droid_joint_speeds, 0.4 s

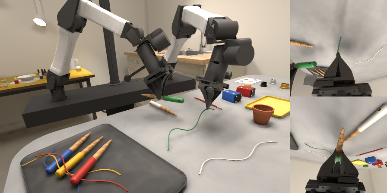R joints 51 30 89 31 98 14, 370 65 88, 42 29 -86, -58 82 0, 15. L joints 12 48 61 65 70 -52, 511 181 67, 2 -36 -93, 91 40 -13, 0. Camera 899 -231 312, -86 38 -34, 43 90 -6

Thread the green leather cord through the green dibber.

[0.08, 0.16, -0.42, 0.27, -0.32, -0.54, 0.87, 0.04, -0.13, 0.17, -0.03, 0.08, 0.69, 1.00]
